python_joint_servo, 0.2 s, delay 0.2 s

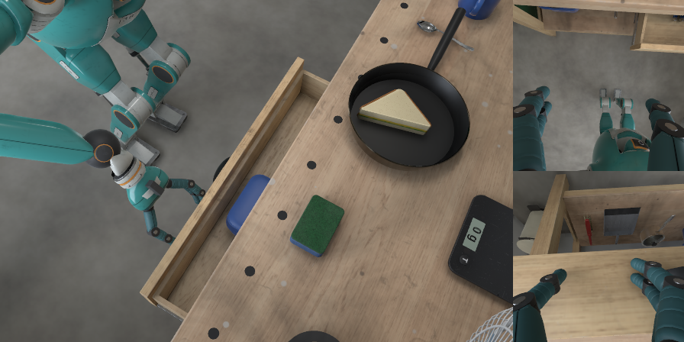R joints 81 111 -71 124 -138 32 163, 551 -409 37, 70 2 -71, -1 100 2, 88, tips 0 -53 146, 12 52 146, -12 53 147. L joints 160 70 -88 88 -56 110 -34, 481 188 355, 0 0 -100, 0 -100 0, 126, tips 0 75 145, 12 -74 147, -12 -74 147. Torso joints 296. Camera 804 -625 976, -18 38 -91, 87 50 4
right.servo_j([1.412, 1.944, -1.246, 2.170, -2.409, 0.558, 2.843])
right.gripper.move(0.088)
right.move_thumb(0.000, -0.053, 0.146)
right.move_index(0.012, 0.052, 0.146)
right.move_middle(-0.012, 0.053, 0.147)
left.servo_j([2.786, 1.226, -1.538, 1.534, -0.981, 1.922, -0.598])
left.gripper.move(0.126)
left.move_thumb(0.000, 0.075, 0.145)
left.move_index(0.012, -0.074, 0.147)
left.move_middle(-0.012, -0.074, 0.147)
torso.move(0.296)

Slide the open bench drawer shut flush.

right.servo_j([1.134, 1.852, -0.969, 2.102, -2.651, 0.574, 3.017])
right.gripper.move(0.087)
right.move_thumb(0.000, -0.054, 0.146)
right.move_middle(-0.012, 0.050, 0.148)
left.servo_j([2.788, 1.224, -1.538, 1.528, -0.981, 1.925, -0.599])
torso.move(0.294)
